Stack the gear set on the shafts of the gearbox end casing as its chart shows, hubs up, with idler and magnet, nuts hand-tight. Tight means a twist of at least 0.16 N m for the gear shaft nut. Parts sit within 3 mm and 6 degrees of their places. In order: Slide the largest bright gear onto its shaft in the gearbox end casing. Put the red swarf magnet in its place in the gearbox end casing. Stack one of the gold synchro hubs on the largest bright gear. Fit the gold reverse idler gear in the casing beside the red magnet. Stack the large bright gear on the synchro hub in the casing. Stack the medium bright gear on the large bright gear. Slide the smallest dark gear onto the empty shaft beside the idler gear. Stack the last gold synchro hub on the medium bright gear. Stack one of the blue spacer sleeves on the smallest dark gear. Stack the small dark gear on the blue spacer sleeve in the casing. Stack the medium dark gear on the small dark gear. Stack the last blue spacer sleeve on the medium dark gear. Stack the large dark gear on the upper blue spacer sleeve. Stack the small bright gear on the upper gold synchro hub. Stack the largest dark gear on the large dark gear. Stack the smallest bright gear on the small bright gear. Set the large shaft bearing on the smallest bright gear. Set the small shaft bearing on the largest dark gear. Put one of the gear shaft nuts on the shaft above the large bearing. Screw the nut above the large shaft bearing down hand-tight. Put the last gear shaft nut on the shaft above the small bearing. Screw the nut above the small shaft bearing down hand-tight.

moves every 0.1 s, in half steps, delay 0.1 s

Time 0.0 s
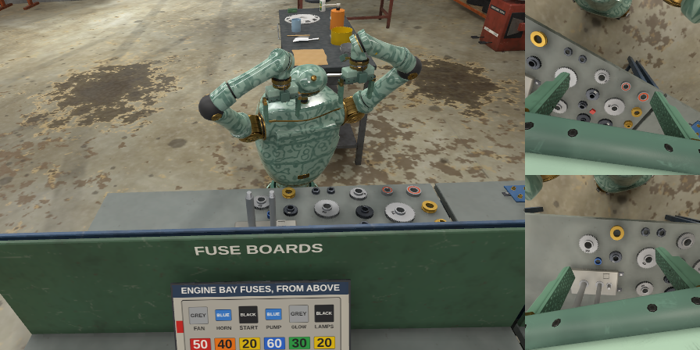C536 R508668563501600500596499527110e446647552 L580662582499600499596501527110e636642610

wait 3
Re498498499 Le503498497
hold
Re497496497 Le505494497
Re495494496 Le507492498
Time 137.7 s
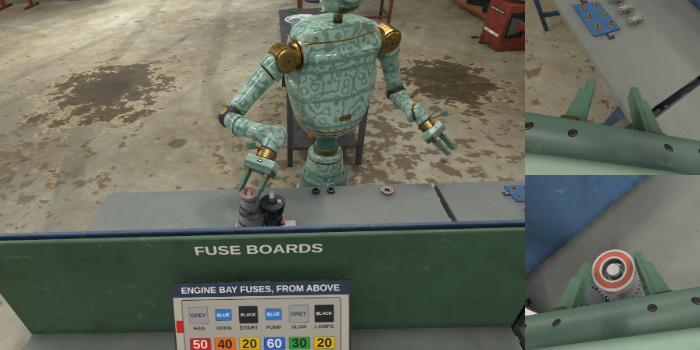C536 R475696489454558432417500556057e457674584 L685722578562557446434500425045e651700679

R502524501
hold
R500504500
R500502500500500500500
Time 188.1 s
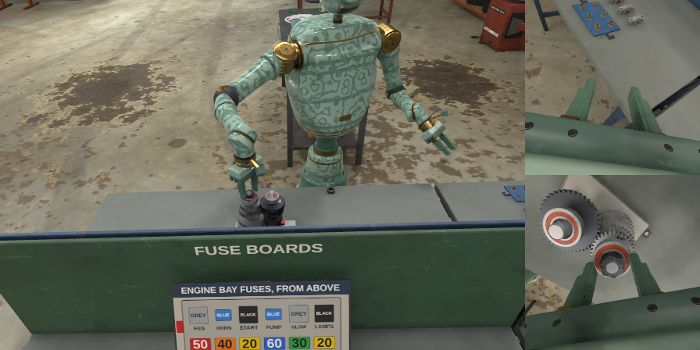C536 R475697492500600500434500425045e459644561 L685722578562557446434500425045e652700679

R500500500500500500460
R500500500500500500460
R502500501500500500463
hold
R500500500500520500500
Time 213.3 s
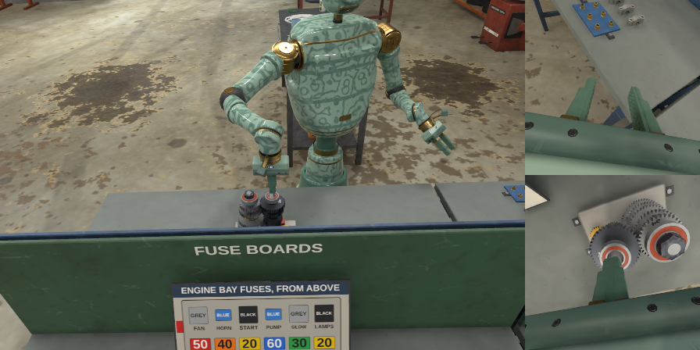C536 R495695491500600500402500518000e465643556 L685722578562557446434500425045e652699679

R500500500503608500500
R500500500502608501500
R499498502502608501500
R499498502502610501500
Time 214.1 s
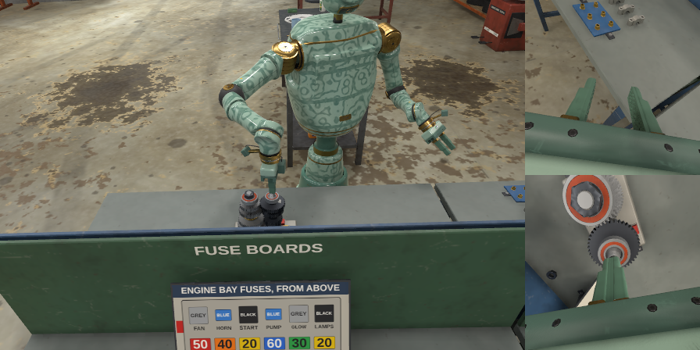C536 R495696491500600500528500596000e464640555 L685723578562557446434500425045e652699679

R502498501502608501500
R502500501501608498500
R500500500501608498500
R500498500503610500500e501484496
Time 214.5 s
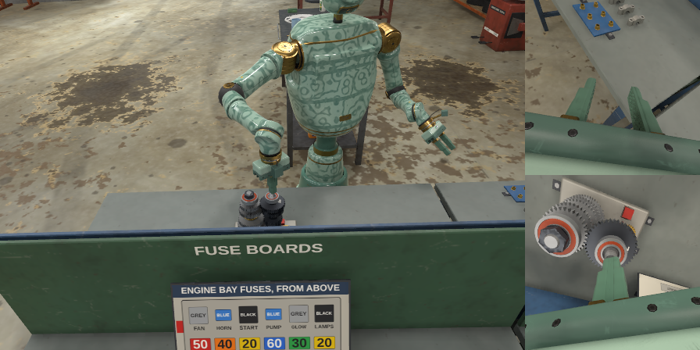C536 R495696491500600500590500544000e464639555 L685723578562557446434500425045e652699679

R500498500502610501500
R500498500500608500500
R499500502501608498500
R499500502501610498500
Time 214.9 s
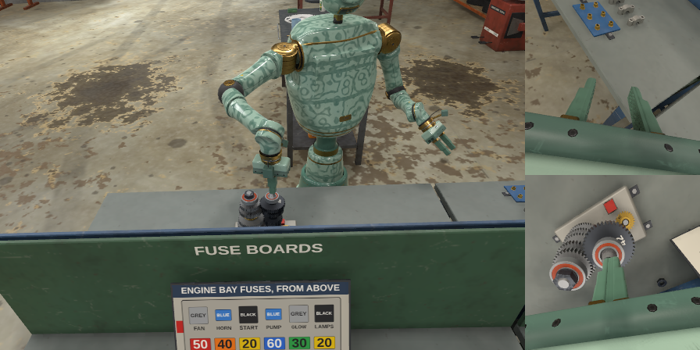C536 R495696491500600500593500462000e464636555 L685722578562557446434500425045e652700679

R500498500500610500500
R500498500502608501500
R500498500503608500500
R500498500500606500500
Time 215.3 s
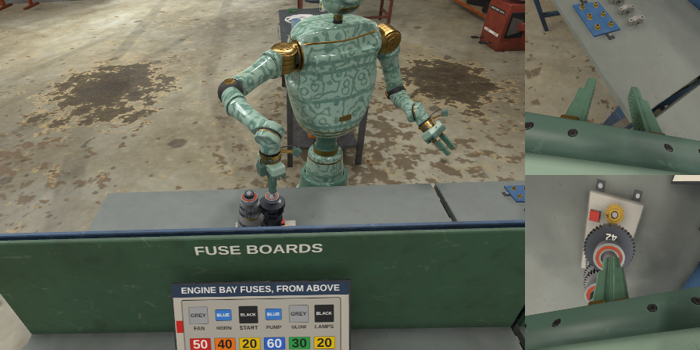C536 R495696491500600500523500403000e464634554 L685722578562557446434500425045e652700679

R499500502500574500500
R500500500500540500500
R500500500500522500500
R502498501500518500500
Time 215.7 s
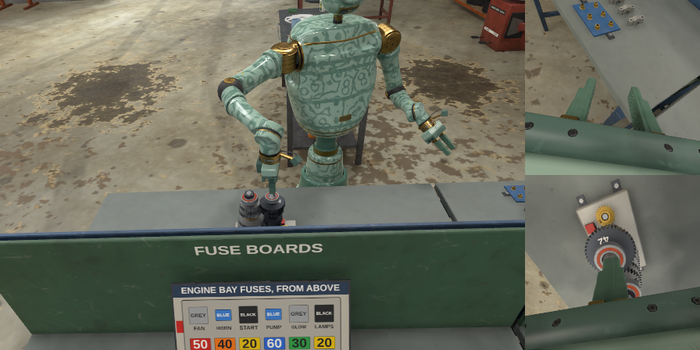C536 R495696491500600500485500401000e464634554 L685722578562557446434500425045e652700679

R499498502500518500500
R499500502500520500500
R500500500500520500500e501490498
R506498499500518500500e505472494
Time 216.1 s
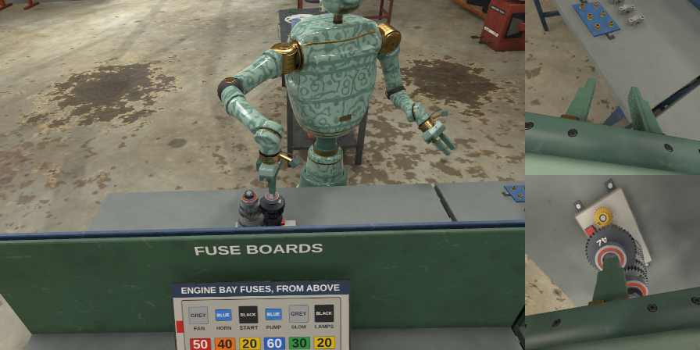C536 R495696491500600500471500404000e464634555 L685722578562557446434500425045e652700679

R503496500500518500500
R500496500500518500500e512432492 Le500500500
R496496499499520502500e516428493 Le500496500
R490496500499514502500
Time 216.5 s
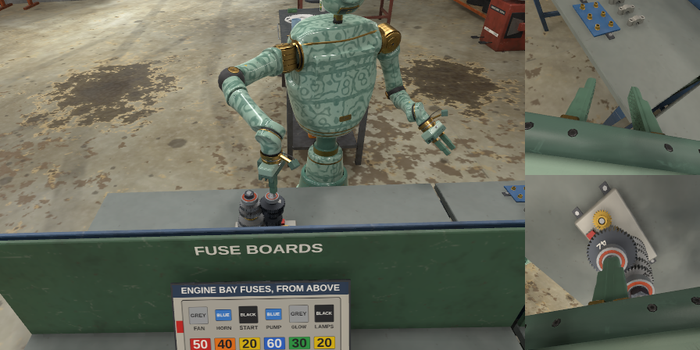C536 R496696491501600500457500410000e466624553 L685722578562557446434500425045e652700679

Re502488501
hold
hold
hold
hold
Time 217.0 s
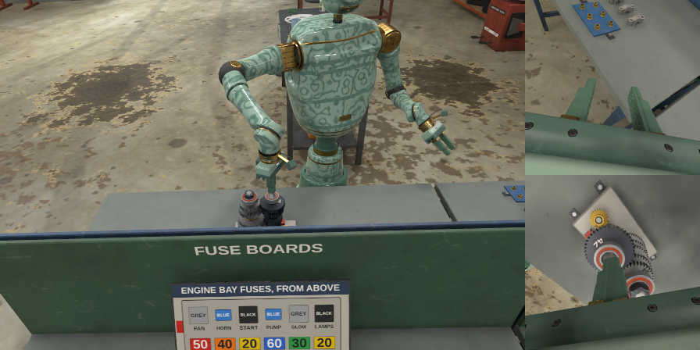C536 R495696491501600500454500411000e467618553 L685723578562557446434500425045e652700679

R499470502 L507476501500498500507
R492442504500496500500e494468511 L514452501500496500500
R474436515500484500500e473478527 L523432501500496500500
R457444530502472501500e454506537 L530418501500494500500
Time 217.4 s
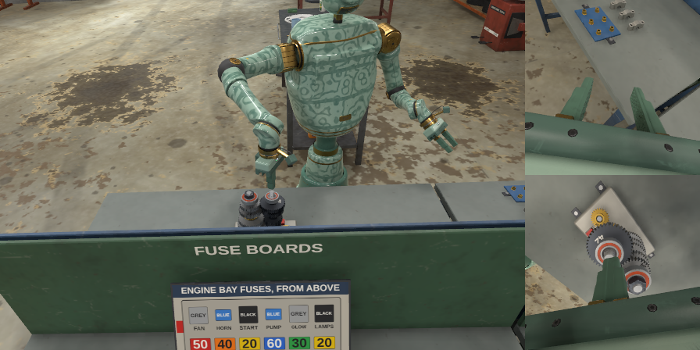C536 R494690491501600500455500411000e466615554 L687717578563557447435500424052e652700678

R449460531502468501500e453520539 L533414501500492500500
R450476529500468500500 L537414499500494500500
R461490522502474501500 L543414499500494500500
R474500515502484501500 L547416500500492500500e512500435
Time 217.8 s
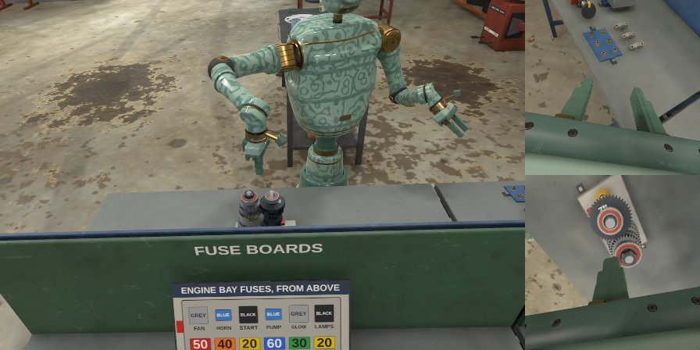C536 R484681497501600499476500403000e456618563 L694699578565557450439500421052e655700670

R487504510502492501500 L552418499500492500500e514494429
R495502503 L550422499501492498500e520488431
R499500502500500500500 L547430500501494498500e522484438
L546438501500494500500
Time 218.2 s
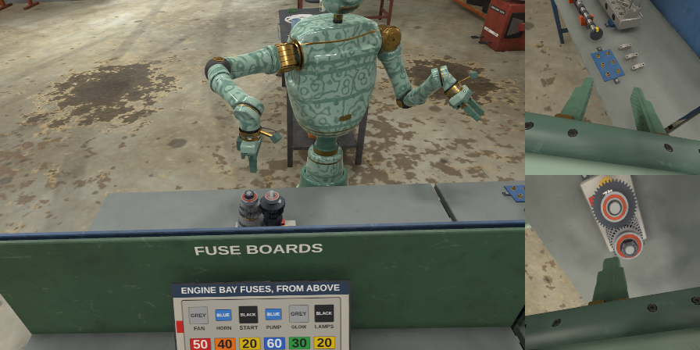C536 R481681499500600500484500401000e454619565 L705681578568557454443500418052e659699655

L536454501
L523468501498496499500
L513482500
hold
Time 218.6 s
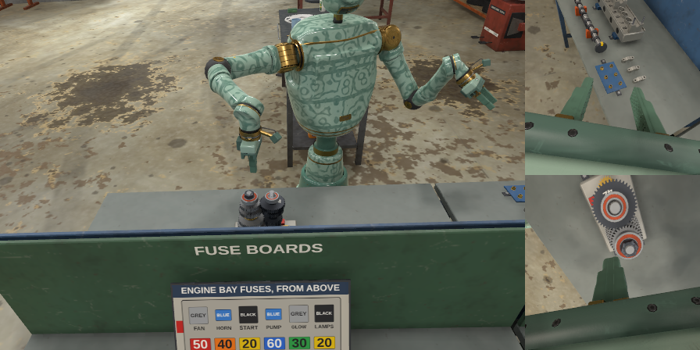C536 R481681499500600500484500401000e453619565 L713670578569557456446500416052e663695646

L499498502500500500500
hold
L500500500
hold
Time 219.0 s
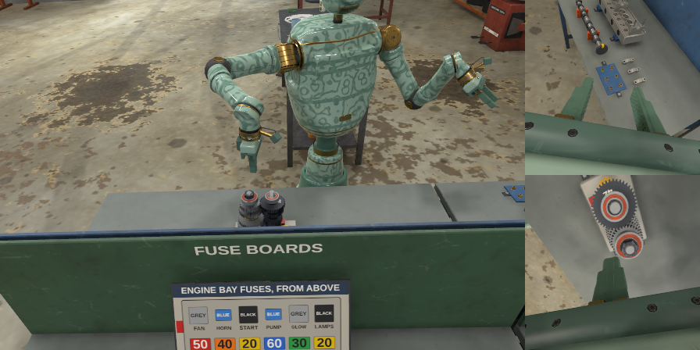C536 R481681499500600500484500401000e453619565 L713669578569557456447500415052e663695645

hold
B501498496
B504494487
B507490477
B510486468
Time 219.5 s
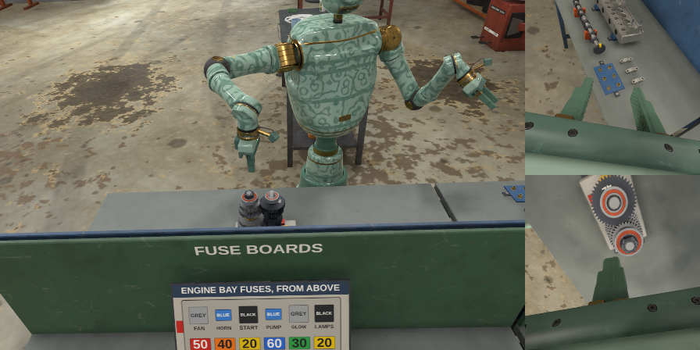C536 R478680500500600500482500402000e451619566 L712669575568557455445500416052e662695642

B512482460
B514478452
B517475445
B519472438
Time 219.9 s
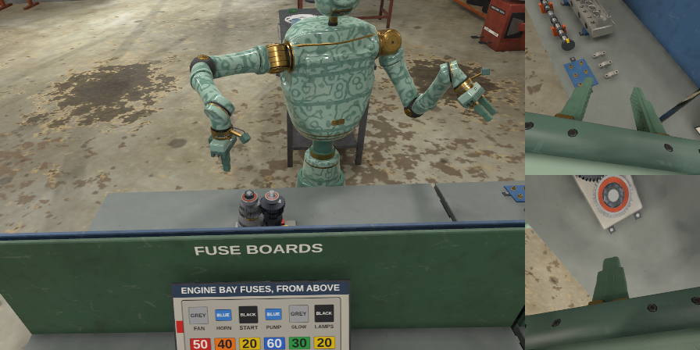C536 R455681504500600500470500404000e437619573 L696670550562557447435500424052e656695623

B520470432
B521467428
B522465424
B522465423
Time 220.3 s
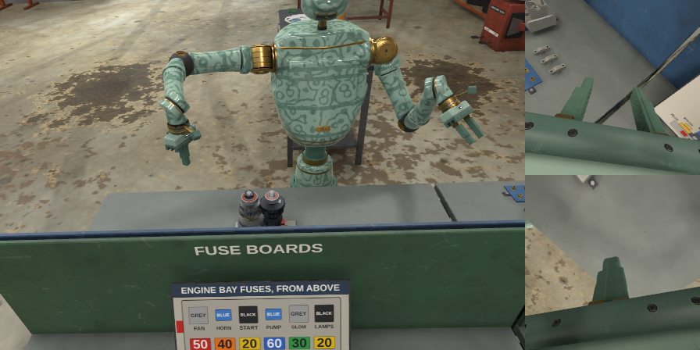C536 R413681519500600500449500414000e409619593 L658670507548557434419500441052e633695584

B523464422
B523463420
B523464421
B522466424
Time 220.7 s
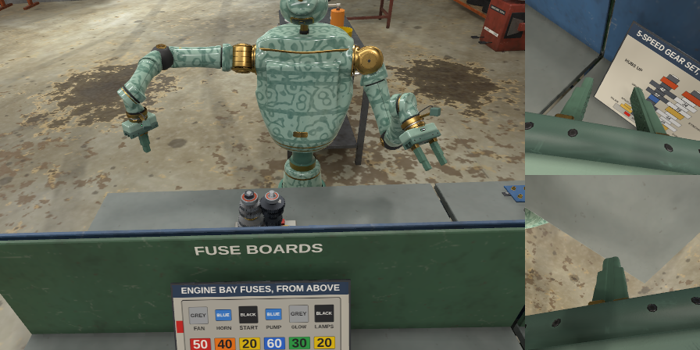C536 R379681541500600500432500427000e393619611 L616670477533557425409500459052e612695561

B521467429
B520469432
B518472438
R502498501 B516475445
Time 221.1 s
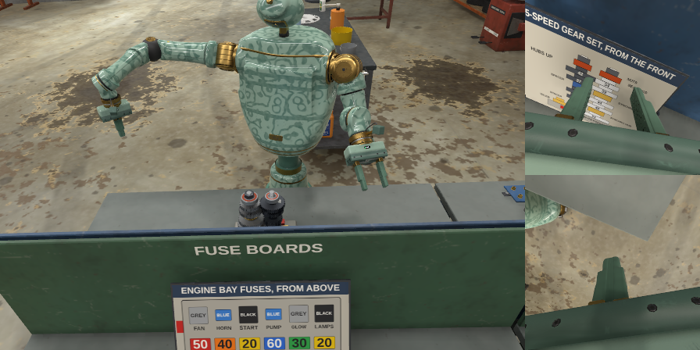C536 R349681572500600500417500444000e378619637 L565669456516557420402500481052e580695539

B515478451
B513482459
B510485467
B507489476
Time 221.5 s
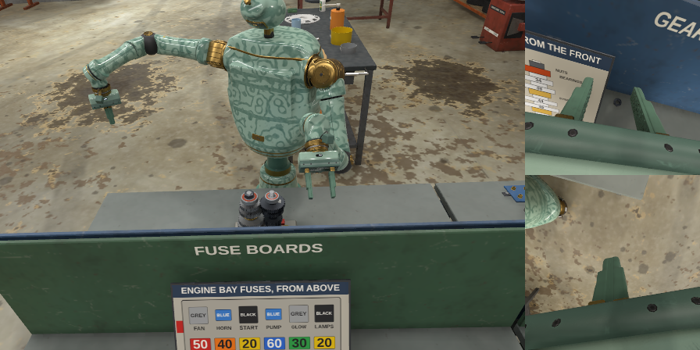C536 R333681596500600500409500458000e372619656 L529669449503557418400500496052e557695528

B505494485
hold
hold
hold
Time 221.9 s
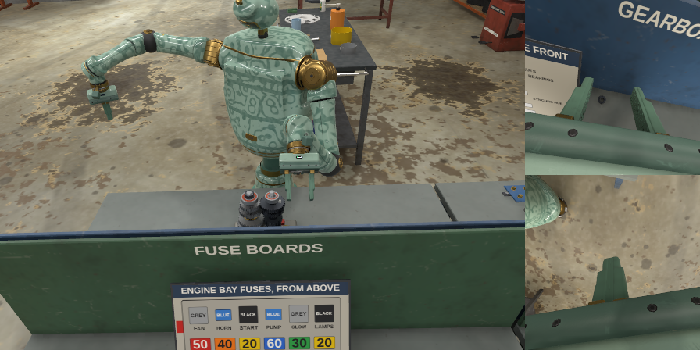C536 R329681604500600500407500462000e371619662 L517669448499557418400500501052e549695525

hold
hold
hold
hold
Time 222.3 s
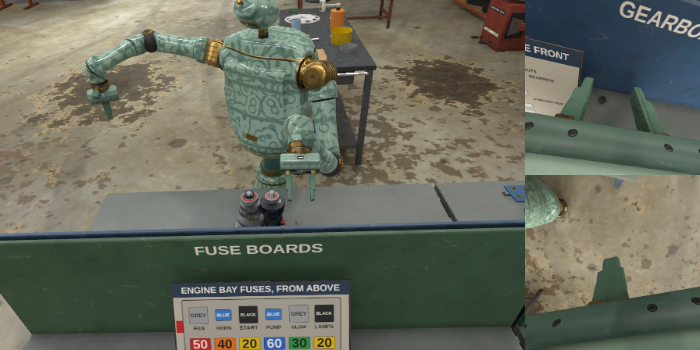C536 R329681604500600500408500462000e371619662 L518669447499557418400500501052e549695525

L501524496
L499552492
L499576486
L500590482
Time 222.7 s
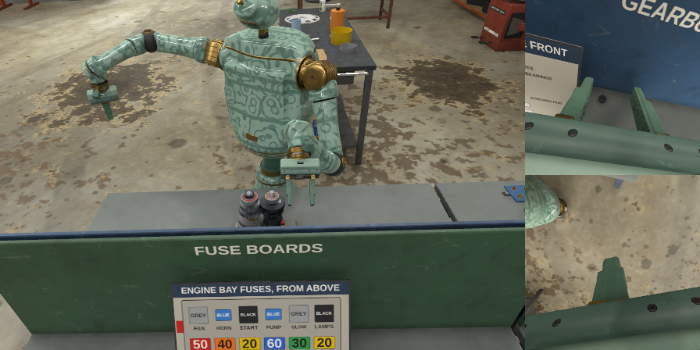C536 R329681604500600500408500462000e371619662 L518675446499557418400500501052e553695527

L498596480
L498598480
L498596475e520502517
L500594469
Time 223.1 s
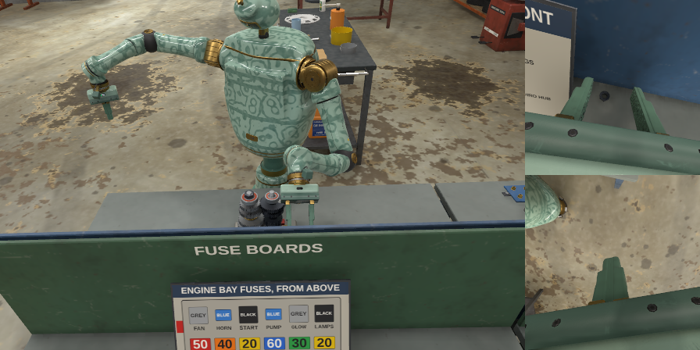C536 R329681604500600500408500462000e371619662 L517696442499557418400500501052e564696533

L498586467
L498572467
L499556473
L500538482
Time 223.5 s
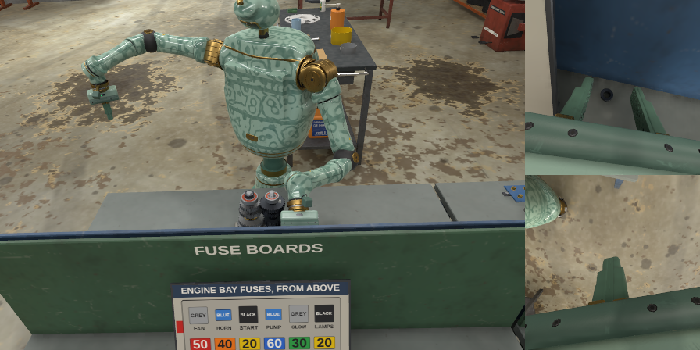C536 R329681604500600500408500462000e371619662 L517715434499557418400500502052e565695533

L499518492
hold
hold
L499518489
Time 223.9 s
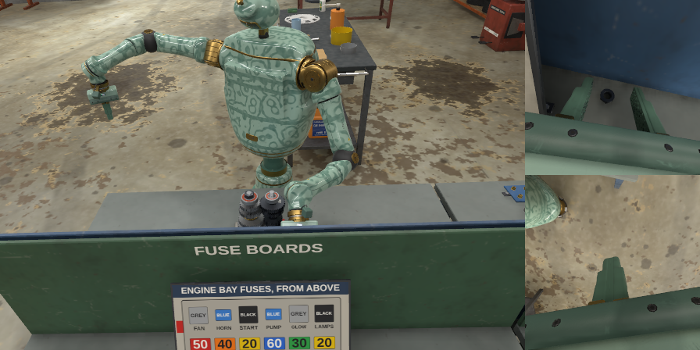C536 R329681604500600500408500462000e371619662 L517720432499557418400500502052e564695532

L496538476500498500500
L495556465500494500500
L495568459502494501500
L494568464502496501500
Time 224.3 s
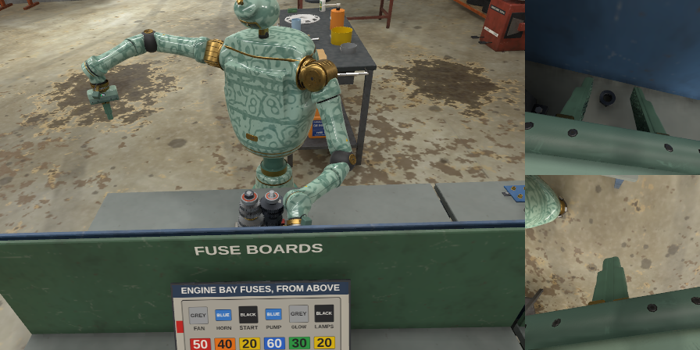C536 R329681604500600500408500462000e371619662 L516728427501557418400500500052e560695529

L496560473500496500500
L498548483
L498534493
L500518497
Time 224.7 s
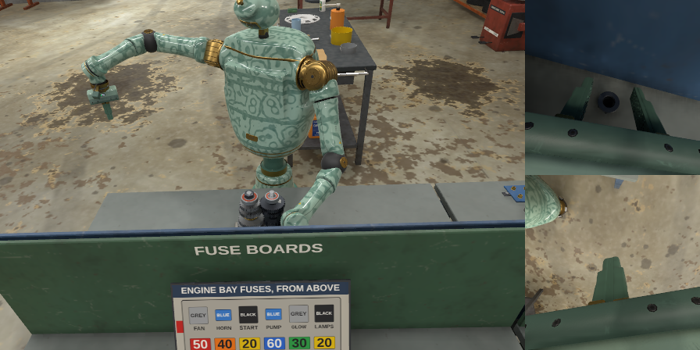C536 R329681604500600500408500462000e371619662 L515741420503558418400500497052e552694524

hold
hold
hold
L499512502
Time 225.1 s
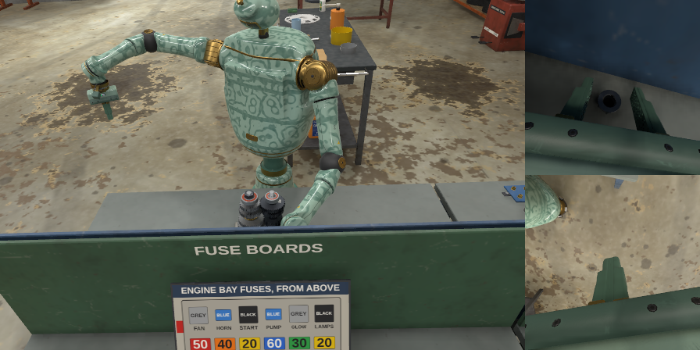C536 R329681604500600500408500462000e371619662 L515744420503558418400500497052e551693524

L499524502
L497524500
L499520502
L500512503
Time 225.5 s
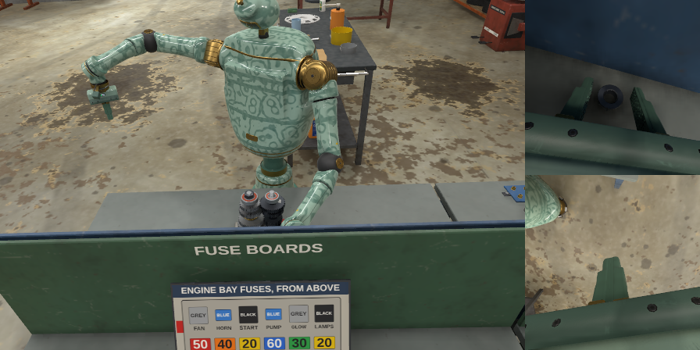C536 R329681604500600500408500462000e371619662 L515748420503558418400500497052e549693523

hold
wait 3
L501498498
hold
hold
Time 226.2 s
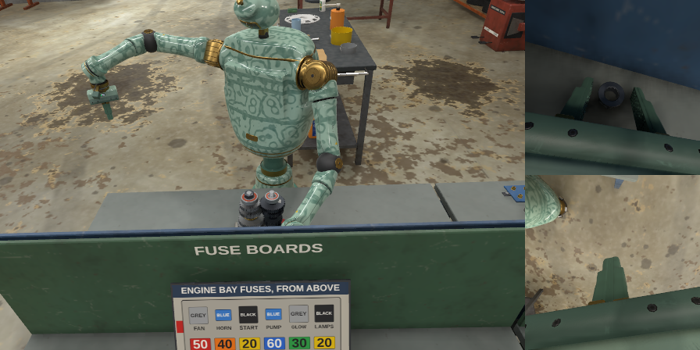C536 R329681604500600500408500462000e371619662 L515749420503558418400500497052e548693523

L503500500
hold
hold
L502498501500500500505
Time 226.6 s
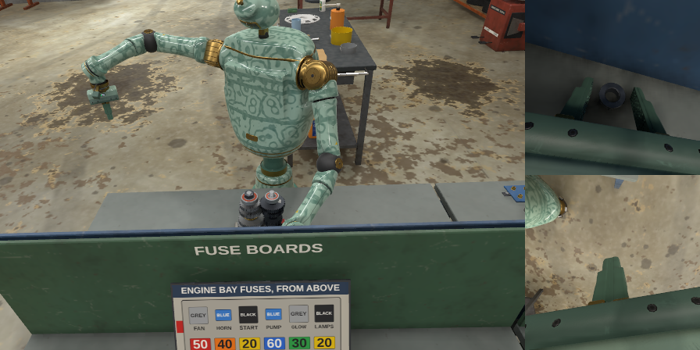C536 R329681604500600500408500462000e371619662 L515750420503558418400500497052e549693523

L502496501
hold
hold
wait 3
L500498500500500500460
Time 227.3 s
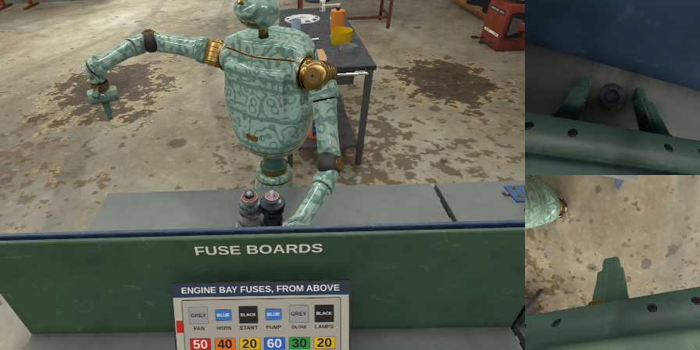C536 R329681604500600500408500462000e371619662 L515749420503558418400500497057e549693523

L500498500500500500460
L500498500500500500460
L502500501500500500490
L502486504500500500490
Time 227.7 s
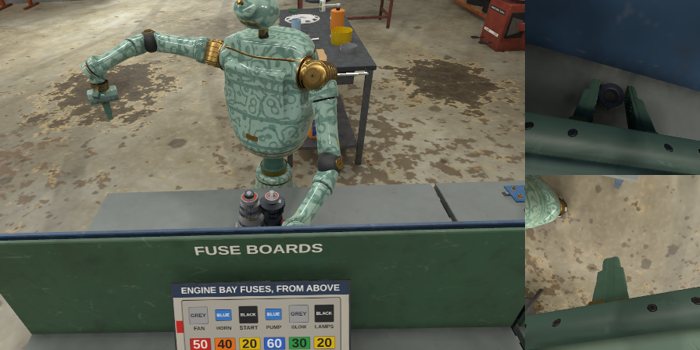C536 R329681604500600500408500462000e371619662 L515749420503558418400500497034e549693523

L502462507500500500490
L503442513e526506516
L503428518500502500500e530508520
L504418527500504500500
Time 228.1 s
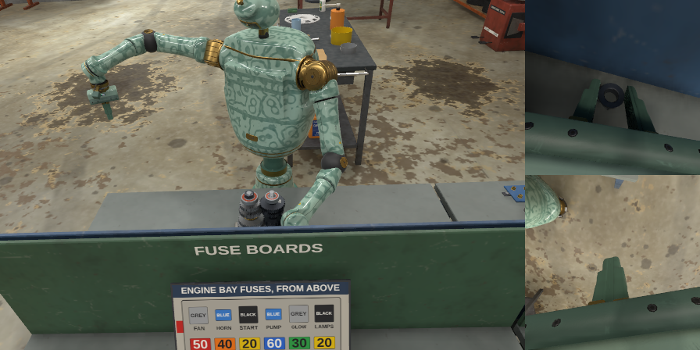C536 R329681604500600500408500462000e371619662 L516740422502558418400500497034e553694525

L505412538500506500500
L506412549500508500500
L510412554498510499500
L511418553498510499500
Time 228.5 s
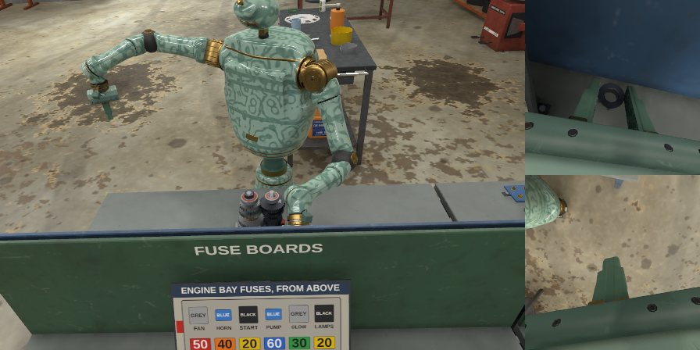C536 R329681604500600500408500462000e371619662 L517720432498558418400500503034e563695531

L509426549500510500500e536496522
L508440540500510500500e527496517
L507454532500508500500
L505472519
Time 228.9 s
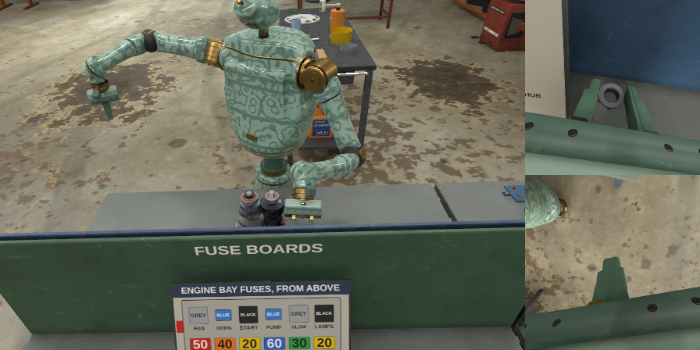C536 R329681604500600500408500462000e371619662 L518706442492557418401500510034e572694535

L502490507
hold
hold
hold
L510510503509496502500
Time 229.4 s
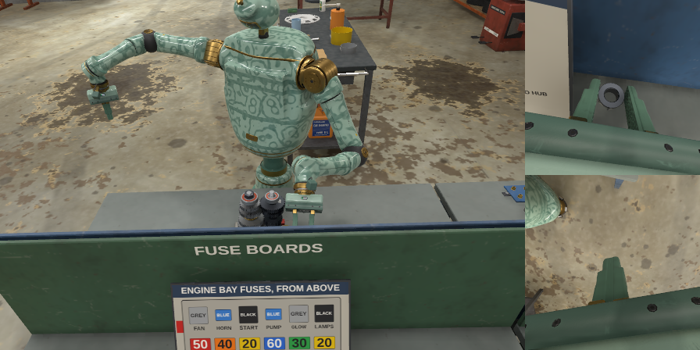C536 R329681604500600500408500462000e371619662 L519703443491557419401500511034e573693536

L518524507519492502500
L525536510527488502500
L529540516533486501500
L529540519534486502500
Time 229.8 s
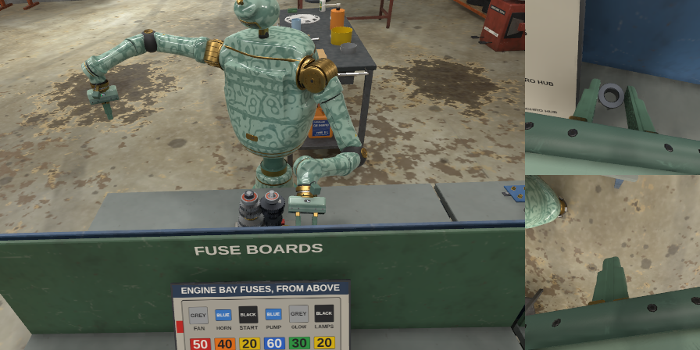C536 R329681604500600500408500462000e371619662 L522708445495567426400498505034e572694536

L528540520534486502500e474510500
L527540524533484504500
L526538529535484505500
L524536530535486505500
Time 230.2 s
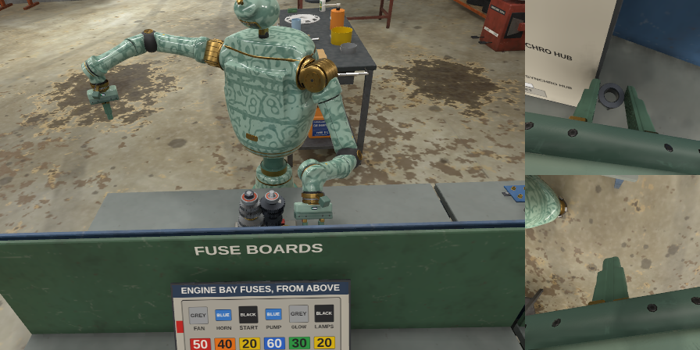C536 R329681604500600500408500462000e371619662 L529717449500584445400495493034e567696535

L523534532533486507500
L523532535535486508500
L521530538535486508500
L519528539534486510500e480508499
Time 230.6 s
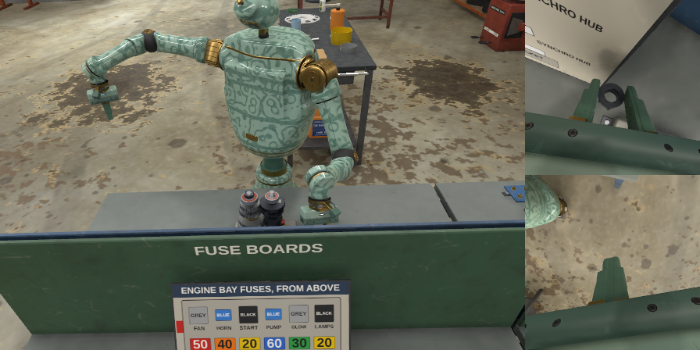C536 R329681604500600500408500462000e371619662 L534725457500595469402493480034e564697535

L520528542534486510500e482508500
L518526544534486510500e489504501
L517524542534486510500e500498500
L516522547532486511500e528490497
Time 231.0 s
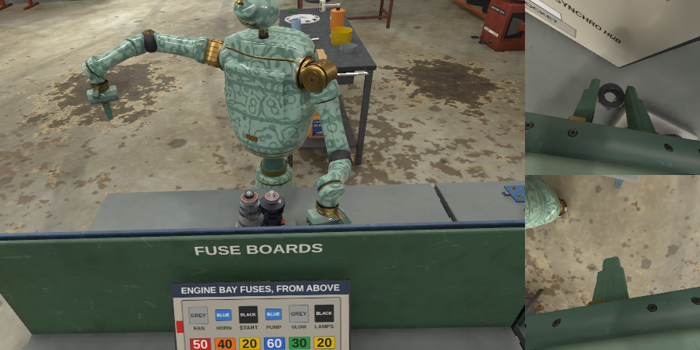C536 R329681604500600500408500462000e371619662 L538732466494600494406493468034e561698536

L515520548534484512500e558480496
L516520550534484512500e569472495
L516520550533486514500e567468498
L513518550533486514500
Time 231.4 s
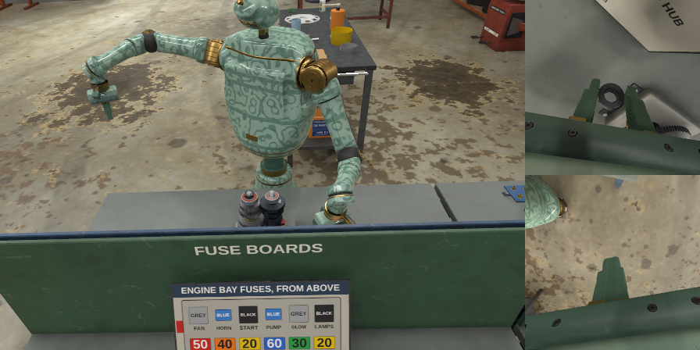C536 R329681604500600500408500462000e371619662 L541737476485597517411494455034e571694535

L512516549533484514500
L512516546530486514500
L513514541527488512500
L509510533522490508500
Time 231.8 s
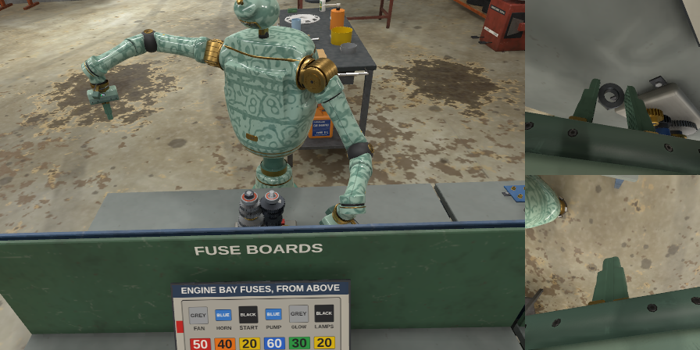C536 R329681604500600500408500462000e371619662 L544741487472589537417497444034e579691536

L507508524516494506500
L504512511507496504500
L500518503
L500522500
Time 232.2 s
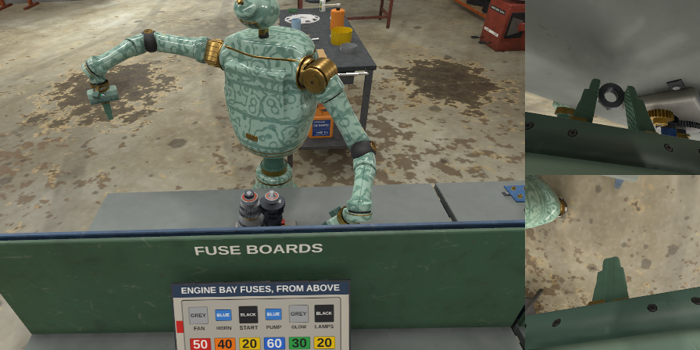C536 R329681604500600500408500462000e371619662 L546744492465582546420500440034e581690537

L500524500
L500522500
L499520502e479512503
Le485510503
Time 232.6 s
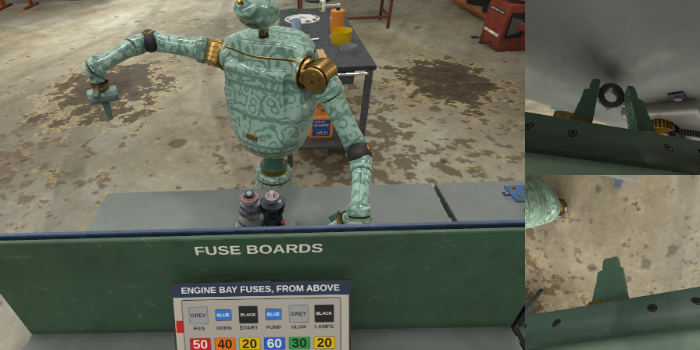C536 R329681604500600500408500462000e371619662 L546749492465582546420500439034e577692537

L500502500
hold
hold
L502500501500500500523
hold
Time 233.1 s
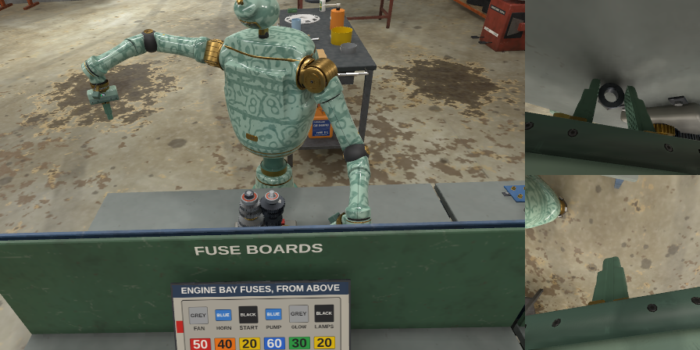C536 R329681604500600500408500462000e371619662 L545750492465582546420500439034e575693538

hold
hold
L500488500
L500468500
